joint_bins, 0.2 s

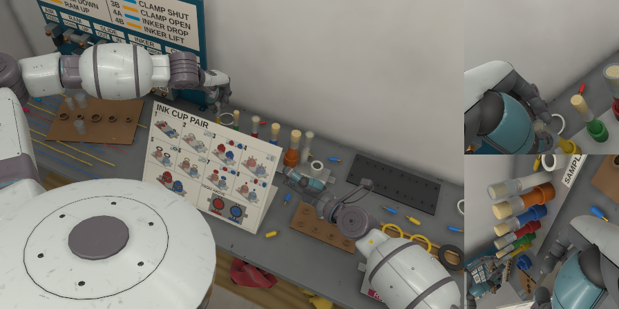R joints 90 58 -86 118 -56 16 -84, 631 4 190, -2 97 26, 45 24 -86, 11, tips 24 36 133, 26 80 136, 9 55 93. L joints 122 64 -103 111 59 -59 57, 753 312 167, 2 0 -100, -100 1 -2, 11, tips 22 -43 153, 34 -74 154, 9 -75 153. Torso joints 466. Base. Camera 40 -209 1059, 51 33 -80, 55 -84 1

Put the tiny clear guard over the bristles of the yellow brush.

128 128 128 128 128 128 128 24 128 128 128 128 128 128 128 128 128 127 128 128 128 127 129 128 0 128 128 128 128 128 128 128 128 128 128 128 128 128
